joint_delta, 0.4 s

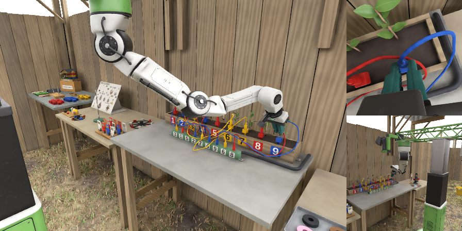R joints 50 48 -38 58 33 -65 -11, 949 -414 150, 55 -9 -83, -15 -99 1, 12. Torso joints 571. Base. Camera -93 -712 538, 68 67 -30, 70 -72 -2

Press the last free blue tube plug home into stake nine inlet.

R494497502476506523490488 B500500500
